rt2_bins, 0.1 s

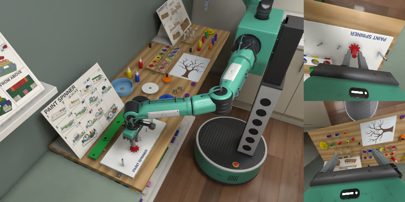R 408 -190 359, 0 0 -100, 0 100 0, 110. L 408 834 76, 0 0 -100, 0 100 0, 23. Base. Camera -9 1470 1050, 33 -65 -68, -89 -45 0

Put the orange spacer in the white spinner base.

0 128 128 128 128 128 128 0 126 118 140 128 127 128 202 128 128 128
